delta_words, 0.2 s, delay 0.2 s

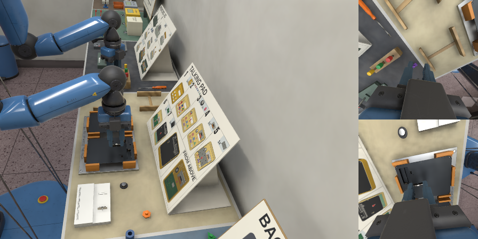R -135 597 676, 3 100 0, -98 3 -21, 24. L -213 561 1068, 3 100 1, -54 3 -84, 28. Base. Camera 667, 7 58 81, 99 -12 0

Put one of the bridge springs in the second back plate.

R right 6 down 1 away 94 tipaway 1 tipright 1 close 24 L right 0 B500500500
